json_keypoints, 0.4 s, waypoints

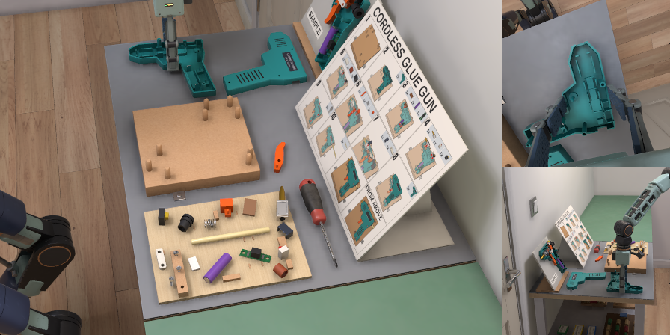R 489 277 847, 0 0 -100, 6 100 0, 80. Base. Camera 338 -1027 1880, 17 66 -73, 97 -23 3
{"arm": {"points": [489.2, 277.1, 966.5, 485.7, 226.9, 846.7, 491.9, 326.3, 846.3]}, "base": [0.0, 0.0, 0.000]}

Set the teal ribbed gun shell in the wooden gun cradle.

{"arm": {"points": [490.5, 268.7, 1008.0, 487.8, 223.7, 888.0, 492.6, 313.7, 888.0]}, "base": [0.1, 0.1, 0.000]}
